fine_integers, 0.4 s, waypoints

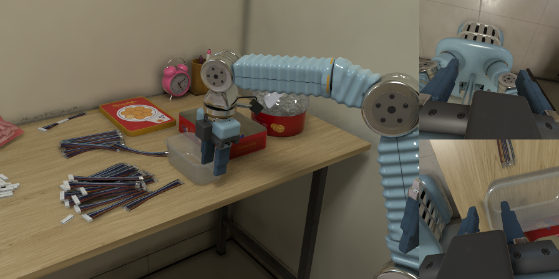R 231 -612 54, 0 -9 -100, 0 -100 9, 38. L 308 -58 223, 0 0 -100, 0 -100 0, 94. Camera 749 100 566, -52 -73 -46, -82 57 3
23094,-61165,5394,30518,57,31,3768,30751,-5811,22308,-31412,12,8,9400

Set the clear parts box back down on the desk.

22773,-59707,12158,30486,-77,44,9252,30755,-5759,22258,-31420,4,0,9400
